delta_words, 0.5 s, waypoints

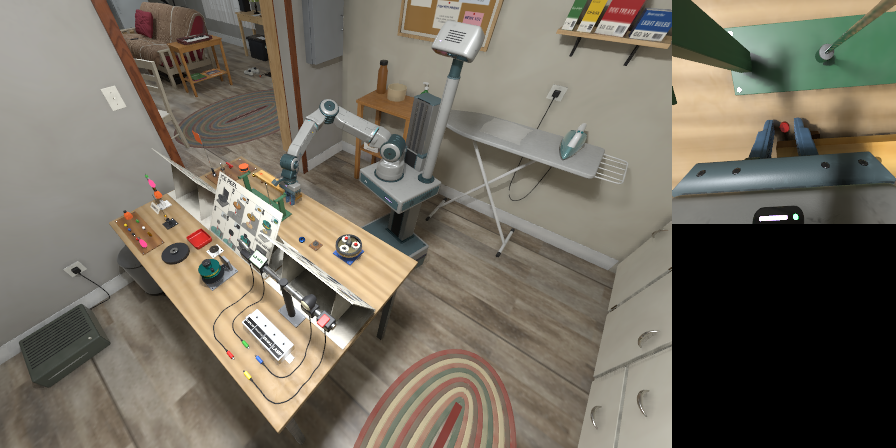R -248 970 1103, -9 99 -12, -76 1 65, 27. Base. Camera 1811, -1 72 69, 100 1 0

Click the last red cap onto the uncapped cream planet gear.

R up 16 close 27 B500500500
